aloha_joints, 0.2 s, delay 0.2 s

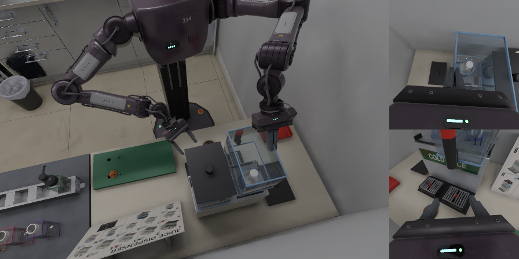R joints 47 64 -93 126 9 -43 -111, 472 -116 159, 74 31 -60, 38 -92 0, 74. L joints 110 28 -96 80 -68 -9 -48, 690 105 417, 61 -10 -79, -16 -99 0, 3. Torso joints 800. Base. Camera 856 -222 1068, -44 16 -88, 39 92 -2
[1.915, 0.496, -1.681, 1.391, -1.185, -0.163, -0.836, 0.03, 0.824, 1.115, -1.627, 2.191, 0.162, -0.757, -1.938, 0.67, 0.800, 0.000, 0.000, 0.000]

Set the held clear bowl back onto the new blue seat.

[1.901, 0.521, -1.679, 1.417, -1.166, -0.172, -0.832, 0.00, 0.825, 1.116, -1.626, 2.191, 0.161, -0.757, -1.936, 0.67, 0.800, 0.000, 0.000, 0.000]
